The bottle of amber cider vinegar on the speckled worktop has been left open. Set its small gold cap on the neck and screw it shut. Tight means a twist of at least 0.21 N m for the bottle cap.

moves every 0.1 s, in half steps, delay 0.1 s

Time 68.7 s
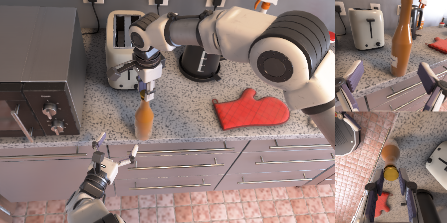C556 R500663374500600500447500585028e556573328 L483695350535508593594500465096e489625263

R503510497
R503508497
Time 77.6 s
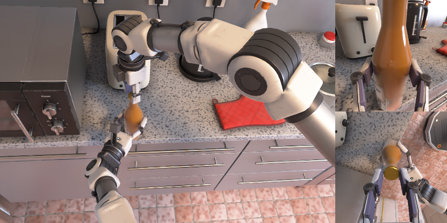C556 R491666374501600500552499414040e550582328 L492700374537508593593500463071e500650264

hold
hold
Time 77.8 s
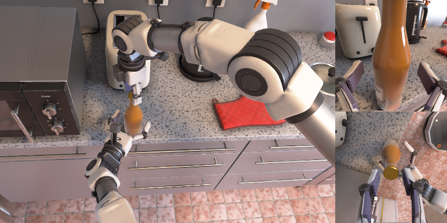C556 R491666373501600500552499414043e550582328 L492700374536509593593499463096e500650264

R501498497
R503492497 L502496488
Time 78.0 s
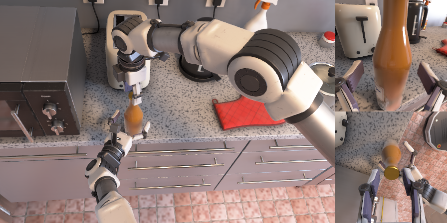C556 R491666374501600500552499414043e550582328 L492700374536509593593499464096e500650264

R504476494503504501500 L494494470503498501500
R509458485503504501509 L484490448
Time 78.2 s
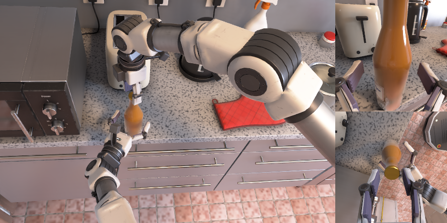C556 R491665374501600500552499414044e550582328 L492700374536509593593500464096e499649264

R524444466 L474480418
R544440446500500500531 L468470400500500500500
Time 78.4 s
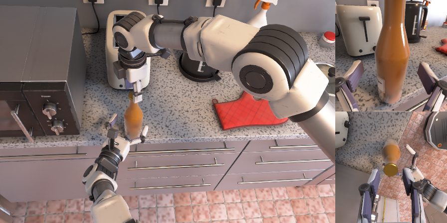C556 R492661373500600501550500414043e551579327 L490699369535508593594500465096e497643265

R555448435 L469458402500500500500
R556462437499500498540 L475454415
